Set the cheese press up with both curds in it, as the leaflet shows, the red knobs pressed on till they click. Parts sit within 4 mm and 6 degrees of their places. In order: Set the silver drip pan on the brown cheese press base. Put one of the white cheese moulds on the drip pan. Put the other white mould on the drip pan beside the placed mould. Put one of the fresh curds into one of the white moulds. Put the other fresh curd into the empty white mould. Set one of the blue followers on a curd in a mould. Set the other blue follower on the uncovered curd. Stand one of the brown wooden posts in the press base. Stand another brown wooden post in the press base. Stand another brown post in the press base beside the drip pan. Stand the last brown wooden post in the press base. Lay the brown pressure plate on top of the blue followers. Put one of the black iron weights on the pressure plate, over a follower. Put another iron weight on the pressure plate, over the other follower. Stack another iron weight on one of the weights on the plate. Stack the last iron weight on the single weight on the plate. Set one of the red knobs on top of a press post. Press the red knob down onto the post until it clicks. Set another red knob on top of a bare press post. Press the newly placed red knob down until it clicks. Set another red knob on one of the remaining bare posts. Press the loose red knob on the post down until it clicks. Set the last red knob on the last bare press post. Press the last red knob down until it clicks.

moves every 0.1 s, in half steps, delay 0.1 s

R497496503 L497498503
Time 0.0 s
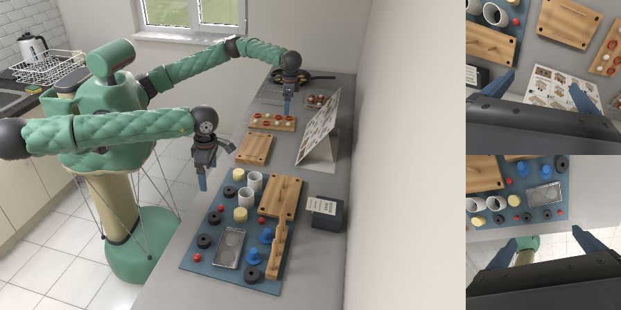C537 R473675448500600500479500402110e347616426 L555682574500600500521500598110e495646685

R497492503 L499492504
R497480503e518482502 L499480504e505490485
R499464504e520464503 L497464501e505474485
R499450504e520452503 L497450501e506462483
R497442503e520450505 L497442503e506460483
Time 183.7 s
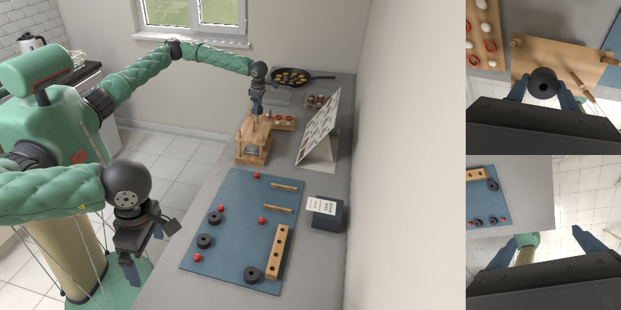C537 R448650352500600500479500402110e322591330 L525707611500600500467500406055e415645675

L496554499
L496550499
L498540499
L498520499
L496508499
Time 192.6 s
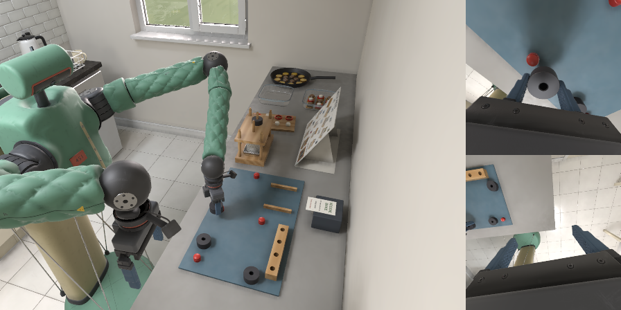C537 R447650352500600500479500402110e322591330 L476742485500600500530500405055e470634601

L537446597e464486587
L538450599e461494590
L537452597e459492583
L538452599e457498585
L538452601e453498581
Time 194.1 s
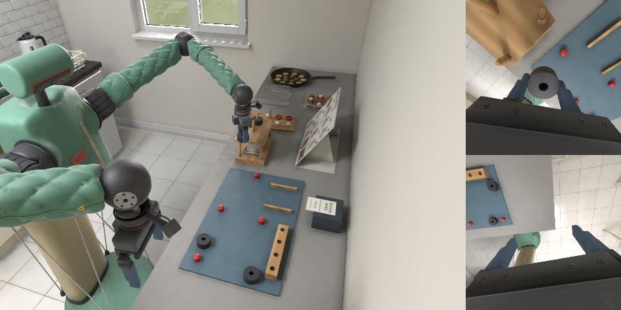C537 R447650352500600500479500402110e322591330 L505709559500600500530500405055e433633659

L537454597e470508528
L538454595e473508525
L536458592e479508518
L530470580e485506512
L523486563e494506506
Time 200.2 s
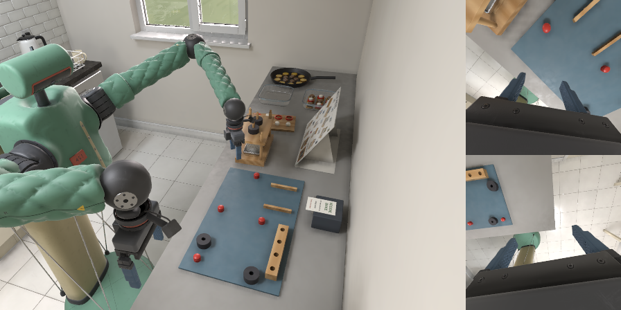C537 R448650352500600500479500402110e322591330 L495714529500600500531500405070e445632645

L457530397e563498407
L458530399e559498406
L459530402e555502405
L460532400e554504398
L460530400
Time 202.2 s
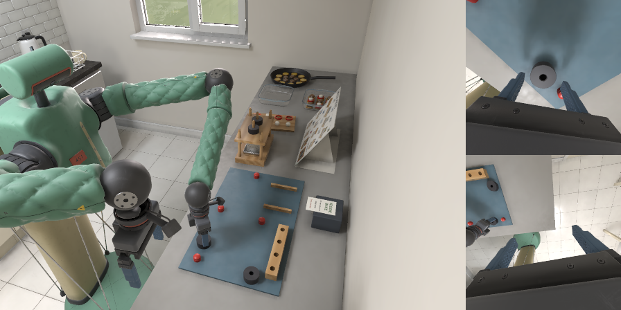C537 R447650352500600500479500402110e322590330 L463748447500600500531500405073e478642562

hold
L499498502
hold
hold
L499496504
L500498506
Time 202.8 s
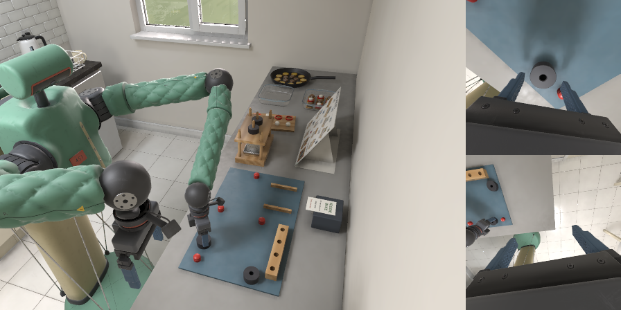C537 R447650352500600500479500402110e322590330 L463748447500600500531500405073e478642562

hold
hold
hold
L497502501
L497510501
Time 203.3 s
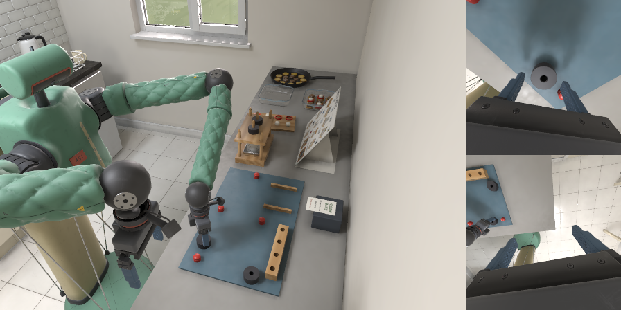C537 R447650352500600500479500402110e322590330 L463748447500600500531500405073e478642562

L497526501
L497538501
L497536501
L499520502
hold
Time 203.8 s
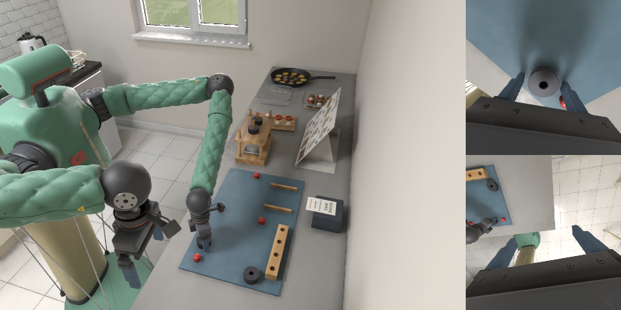C537 R448650352500600500479500402110e322590330 L463756447500600500531500405073e478646561

hold
L497496501500500500476
hold
L499498502
hold
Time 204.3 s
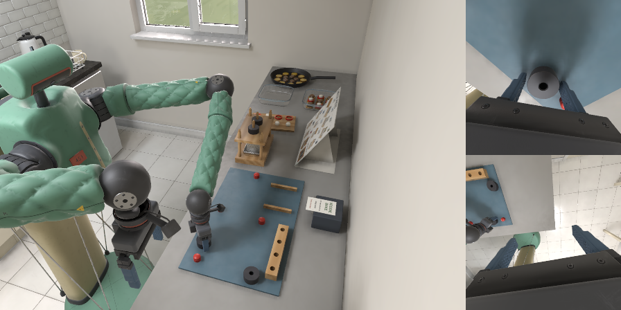C537 R447650352500600500479500402110e322590330 L463756447500600500531500405057e478647560

hold
hold
hold
L499498504498500499490
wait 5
L497496501
L499490502
L500476506
L502460513
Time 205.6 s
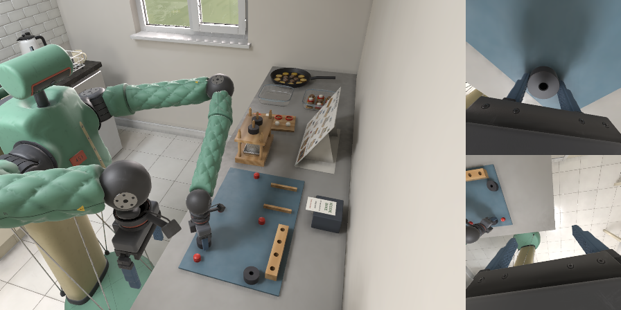C537 R448650352500600500479500402110e322590330 L463756447500600500530500405055e478647561

L509448535e495472532
L520442560e492468554
L529446584e490472581
L533454596
L535460603
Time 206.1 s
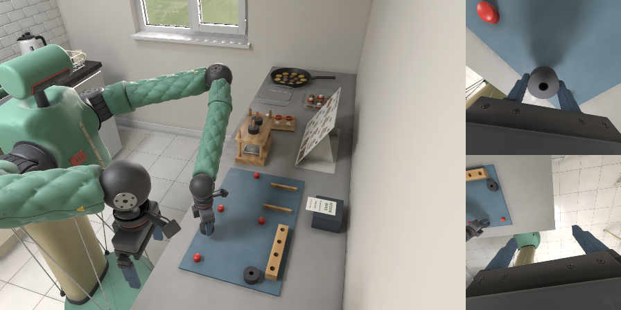C537 R447650352500600500479500402110e322590330 L467745458500600500531500405055e476639574

L538460606
L537460603e474486597
L535460603e470486589
L536458605e465488596
L536458605e463494591
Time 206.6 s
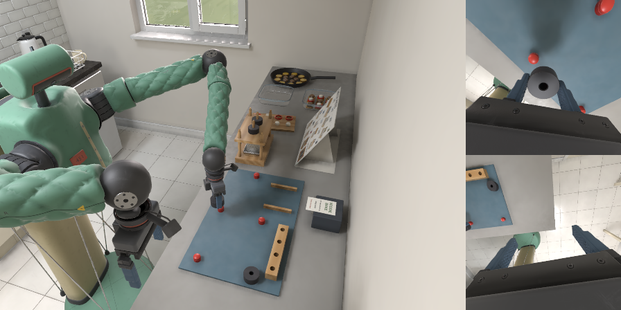C537 R448650352500600500479500402110e321591330 L477736484500600500531500405055e470634602

L536458605e460498592
L537460603e459500585
L538460606e455500582
L538460606e452500579
L536458605e452504574
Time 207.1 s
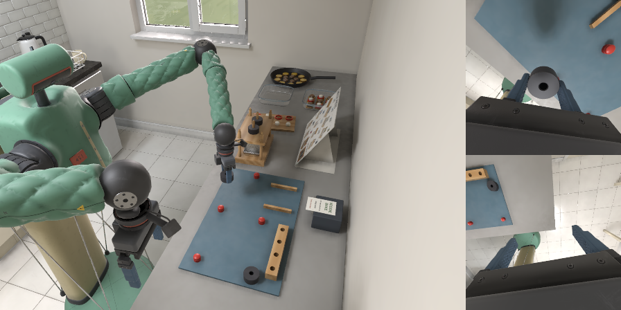C537 R447650352500600500479500402110e322591330 L487726511500600500531500405055e458632628

L535460603e454508567
L537460603e453508564
L539460604e452508560
L536460605e454514554
L536460605e456514550
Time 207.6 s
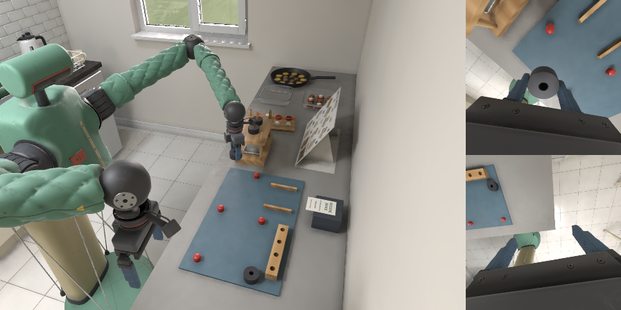C537 R447650352500600500479500402110e322591330 L497717537500600500530500405055e443633649

L538458606e454510550
L537460603e459510541
L535460603e463512536
L536460601e466510531
L537458603e470510526
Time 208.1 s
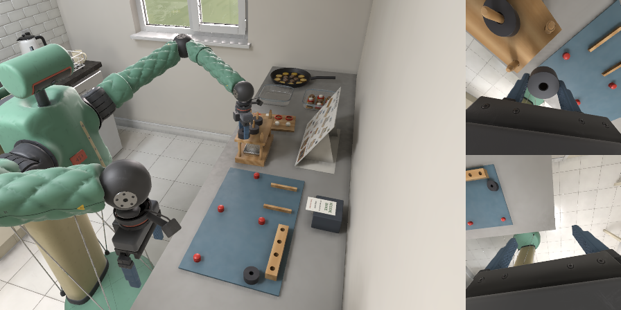C537 R447650352500600500479500402110e322591330 L506708564500600499530500405055e429637664

L537458603e473510523
L536458601e477510520
L538458601e477506518
L535466603e483508513
L534472598e489506509
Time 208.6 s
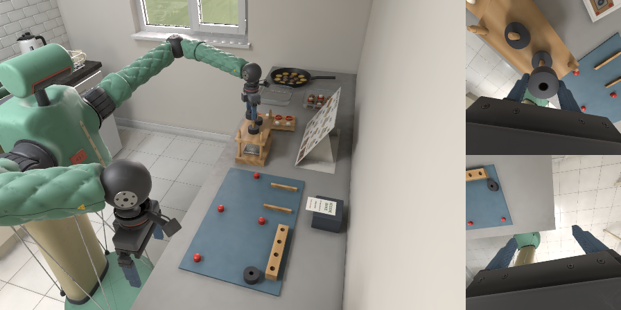C537 R448650352500600500479500402110e322591330 L516699591500600499530499405055e418640672

L531488584e497504503
L526504568
L515520543
L506524519
L499518502
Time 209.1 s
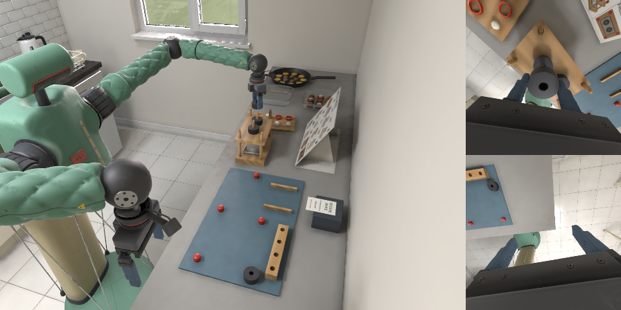C537 R448650353500600500479500402110e322591330 L524699611500600499531499405055e414643676

L497506497
hold
hold
hold
hold
hold
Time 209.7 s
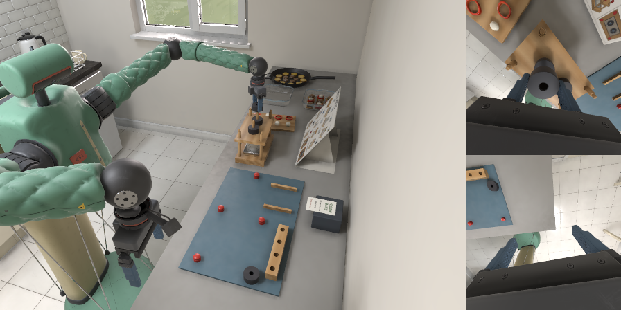C537 R448650353500600500479500402110e322591330 L524702612500600500531500405055e414644676

L497492495
L496492492
hold
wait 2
L498496499
L498500499
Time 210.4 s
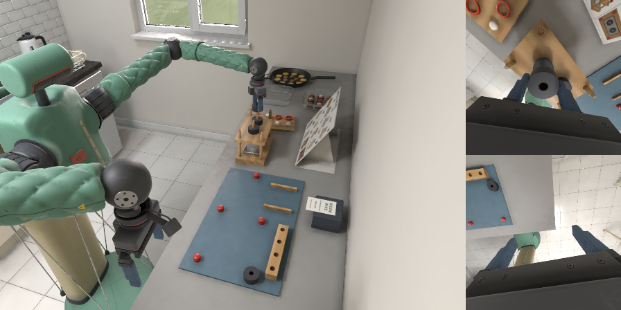C537 R448650352500600500479500402110e322591330 L524702611500600500531500405055e414644676

L498510499
L496518499
L496526499
L499532497
L498536499e516498489
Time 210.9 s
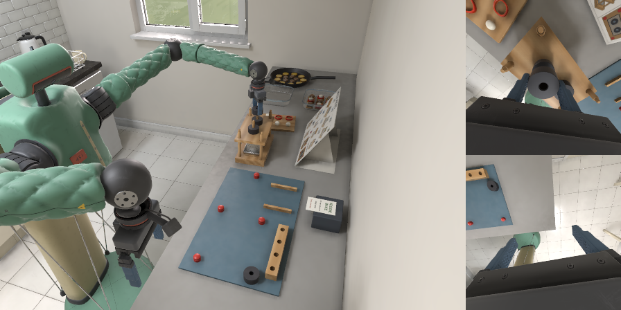C537 R448650352500600500479500402110e322591330 L524708611500600500531500405055e414645676

L498532499e516502491
L496518499e516502491
L497508497e516500491
Le514494490
hold
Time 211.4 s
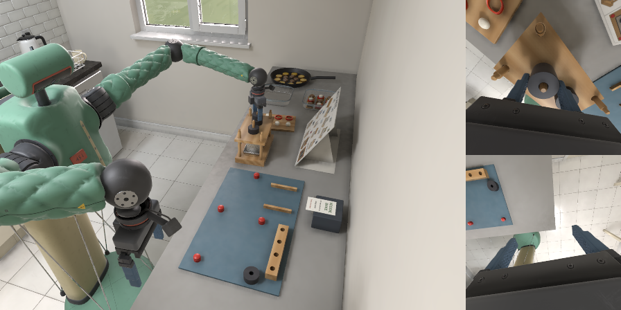C537 R448650353500600500479500402110e322591330 L524715611500600500531500405055e415647676

hold
hold
L498498499500500500512
hold
hold
hold
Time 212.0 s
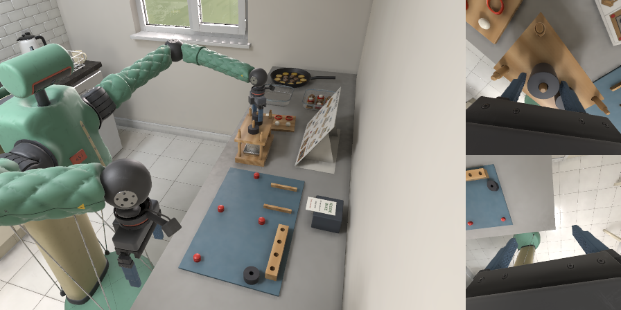C537 R447650352500600500479500402110e322591330 L524715611500600500531500405067e415646675

hold
L496496499
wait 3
L498494499
L498488499
L498472499
L497458497
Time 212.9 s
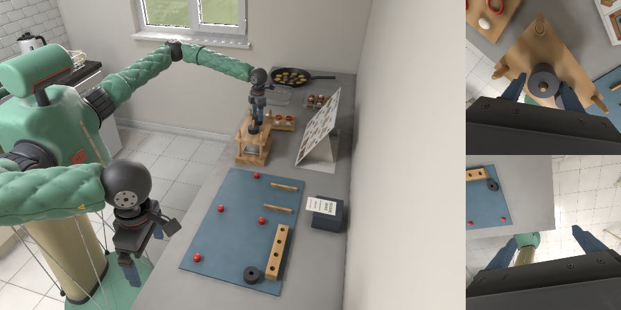C537 R448650352500600500479500402110e322591330 L524714611500600500531500405067e415646675

L495444484
L493440466
L492450436
L490468410e546470463
L489486389e556466453
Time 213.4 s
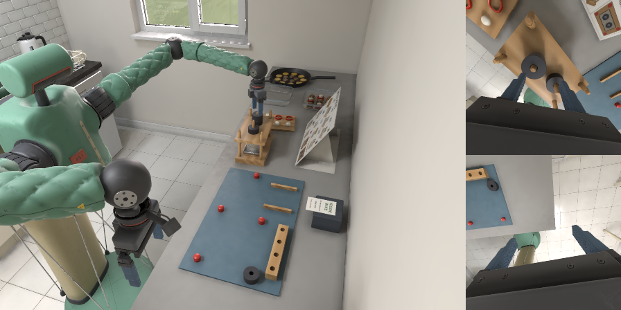C537 R447650352500600500479500402110e322591330 L524702602500600500530500405067e417643674

L487498382e562470447
L488506384e563476445
L487512384e564478441
L486516385e565480438
L486518385e567484434
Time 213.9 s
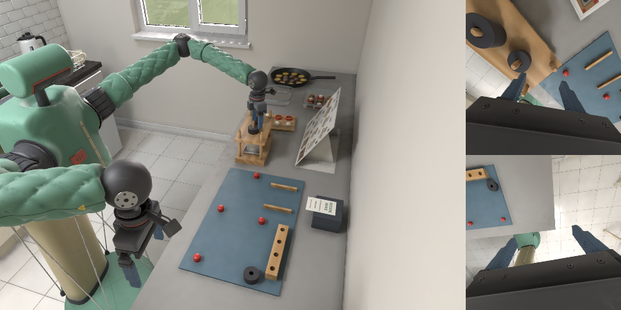C537 R448650352500600500479500402110e322591330 L521704572500600500531500405067e430636663

L488516384e569484426
L488520384500500500503e568486424
L488518384e567488419
L487518384e567490415
L488518386e562494416
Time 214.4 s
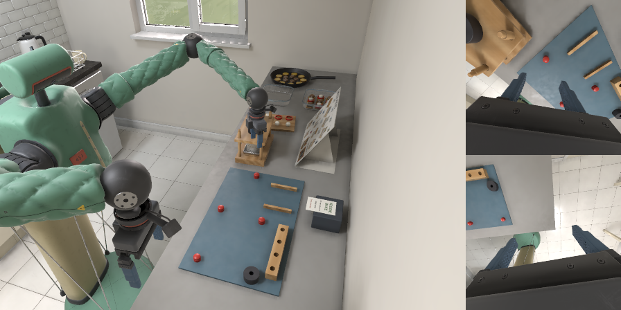C537 R448650352500600500479500402110e322591330 L518709542500600501531501405067e445631646

L487516388e559494412
L488516386
L487518388
L489520389
L488520386e552504395
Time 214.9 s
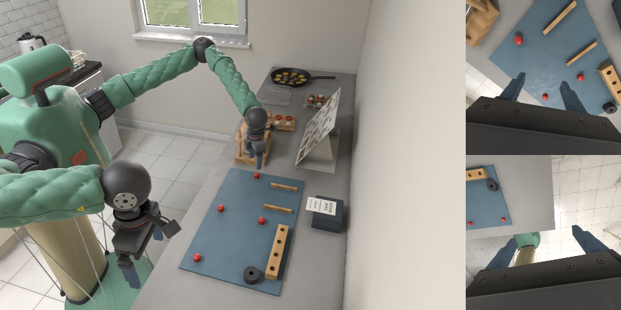C537 R447650352500600500479500402110e322591330 L516714512500600501531501405070e459629625

L489518389e546504395
L488516386e543506392
L488518386
L490518387
L488518386
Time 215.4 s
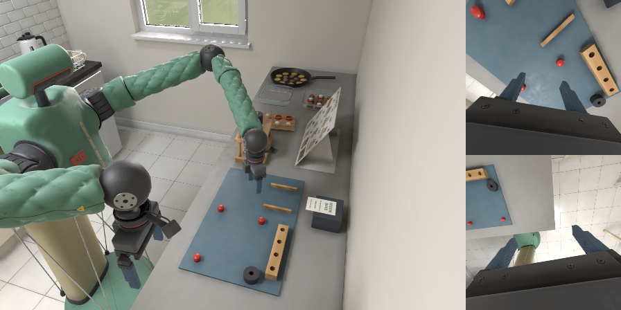C537 R447650352500600500479500402110e322591330 L513720482500600501531501405070e469629599

L487518388
L488518386e523522383
L489518389e518524384
L488518386e514526376
L487518388
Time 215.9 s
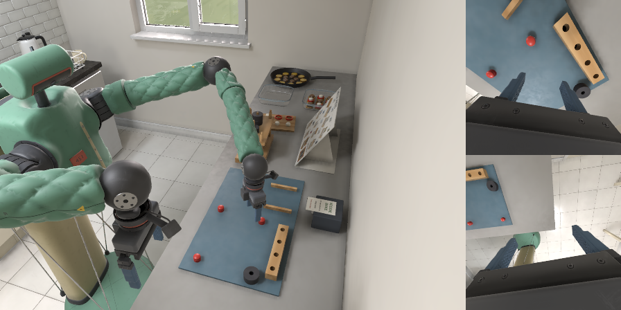C537 R447650352500600500479500402110e322591330 L511726452500600501531501405070e475633572

L489520389
L488524386
L490530391
L488538397
L490550410
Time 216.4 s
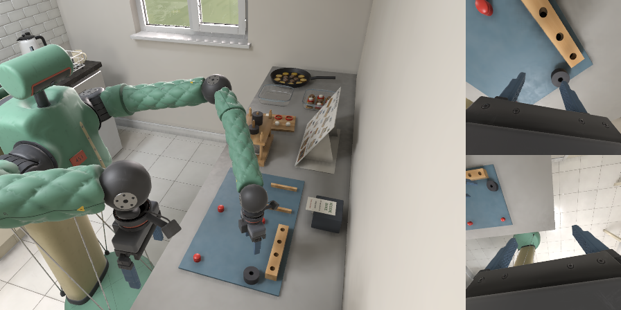C537 R447650352500600500479500402110e322590330 L508733423499600501531501405070e476640543

L491556425
L495556454
L498546482
L498530499
L497514503
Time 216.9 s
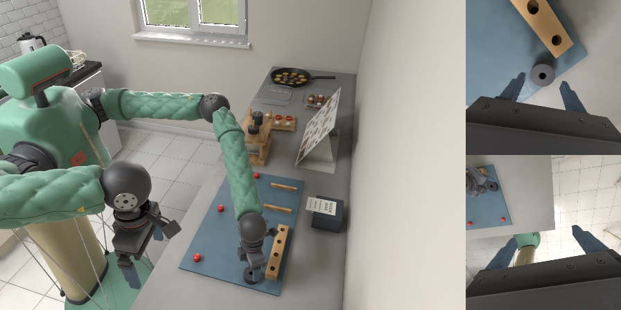C537 R448650352500600500479500402110e322590330 L507747409500600501531501405070e474651526

hold
hold
hold
hold
hold
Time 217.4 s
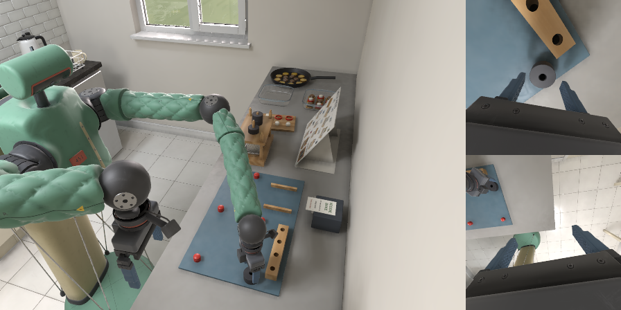C537 R447650352500600500479500402110e322590330 L507748409500600500530500405070e474652525

hold
L501496504
L499496508
hold
hold
hold
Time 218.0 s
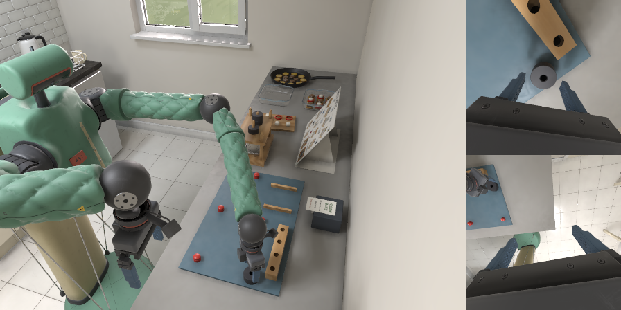C537 R447650352500600500479500402110e322590330 L507748409500600500531500405070e474652526

L499502502
L499512502
L497528501
L497538501
L497534501
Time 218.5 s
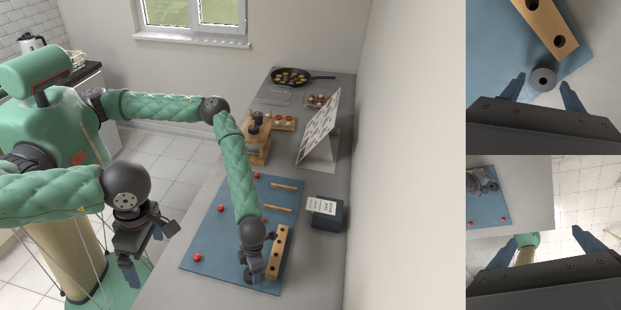C537 R447650352500600500479500402110e322590330 L507752409500600500531500405070e474654525

L499520504
L497506503
hold
L497496501
L499496502498500499479
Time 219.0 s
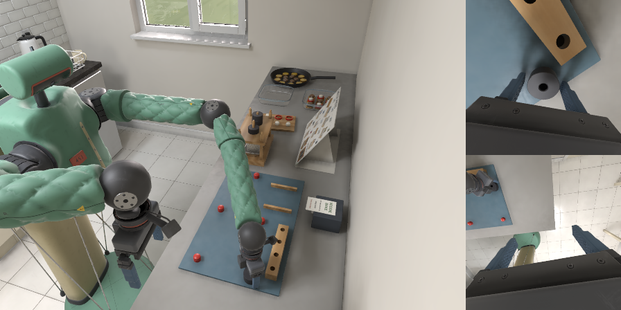C537 R447650352500600500479500402110e322590330 L507756409500600500531500405070e474657525

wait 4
L497496501500500500492
hold
hold
L499494504
L499488504
L498474506
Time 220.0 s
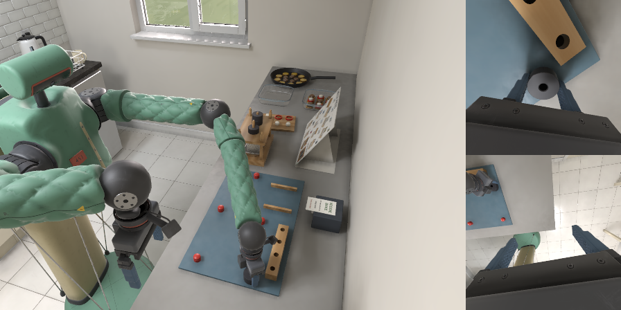C537 R447650352500600500479500402110e322590330 L507756409500600500531500405055e474657525

L499458515
L501448540e504472527
L503444571
L505446597
L507454610
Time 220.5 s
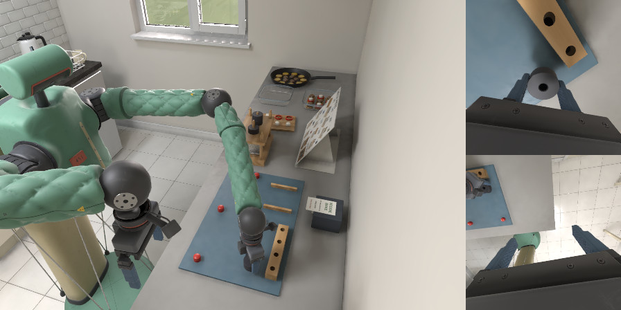C537 R447650352500600500479500402110e322590330 L507746419500600500531500405055e476649533

L506462614
L505462616
L506460614
L507460616
L506460618e492478592
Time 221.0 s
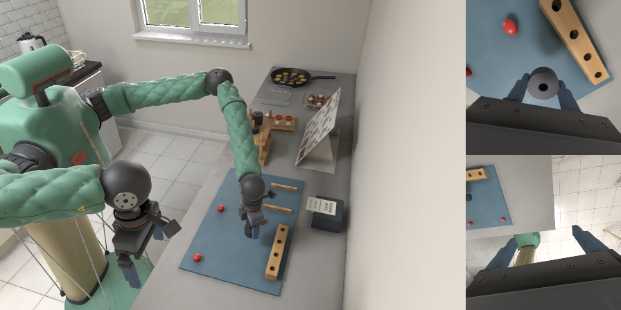C537 R448650352500600500479500402110e321590330 L509737447500600500530500405055e477640561

L506462618
L505460616
L506462620
L505462616
L507462616e475490587
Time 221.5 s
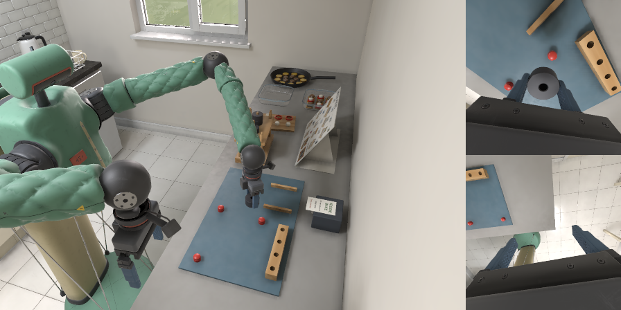C537 R447650352500600500479500402110e321591330 L511729477500600499530499405055e473634589

L507462616e471490585
L506460614e467492584
L505462616e465498585
L507460616e461498584
L506462618e459502583
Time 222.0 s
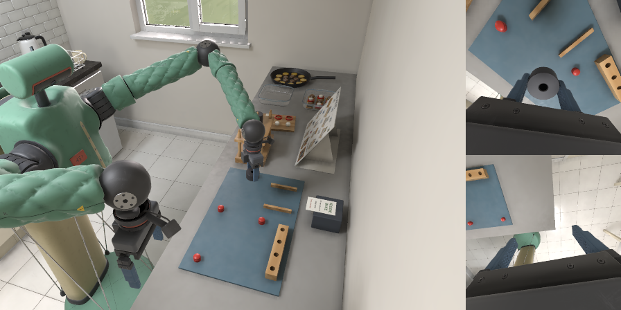C537 R447650352500600500479500402110e321591330 L513720506500600500530500405055e463630615

L506462618e457504578
L506462614e456506574
L507460616e452506574
L506460614e451506570
L505462616e450510566
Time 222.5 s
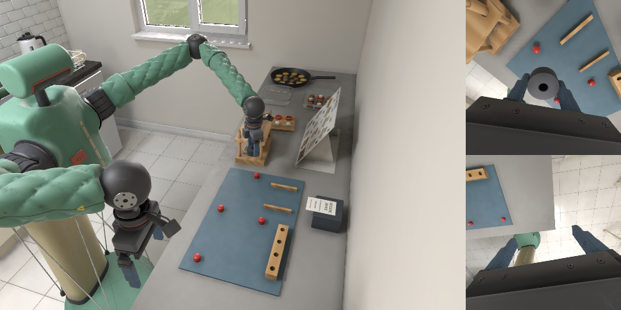C537 R447650352500600500479500402110e321591330 L515712535500600499531499405055e450630639

L505462618e452516562
L506464614e451514557
L506462612e453512552
L506462614e452512549
L506460614
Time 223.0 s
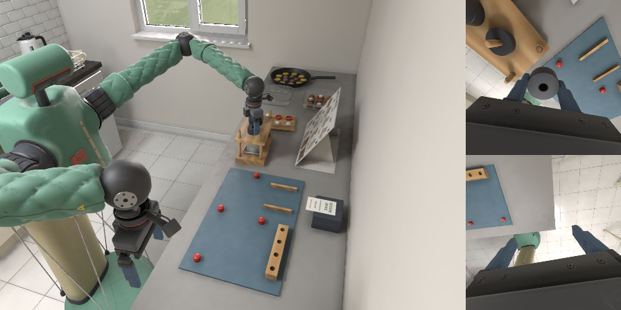C537 R448650352500600500479500402110e322591330 L517703565500600499530499405055e434633658

L505466609
L505476599
L503490579
L502506551
L501516523e503502499
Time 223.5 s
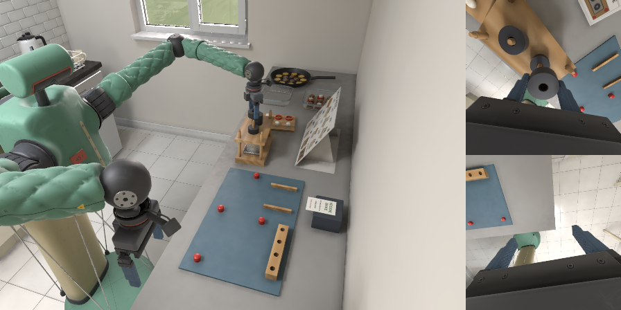C537 R447650353500600500479500402110e322591330 L518699591500600499531499405055e420639671

L500516506
L498506499
hold
hold
hold
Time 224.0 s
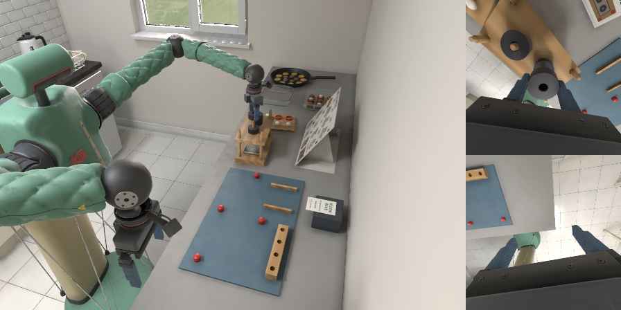C537 R448650352500600500479500402110e322591330 L519702591500600500531500405055e420640671

hold
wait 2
L497494497
L496494494
L497494495
hold
